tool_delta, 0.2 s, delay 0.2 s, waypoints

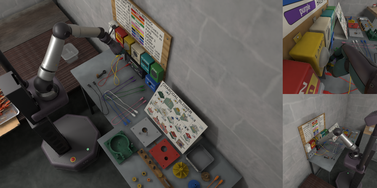R -102 1425 1191, 51 81 30, 51 0 -86, 0, tips 11 37 123, 16 57 126, 7 45 63, -10 43 56, -22 42 51. Base. Camera 1634, 1 87 50, 100 -1 0

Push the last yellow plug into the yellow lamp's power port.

R503496503502500499500t508529486i507466481m500500501r500499501l501499500 B500500499
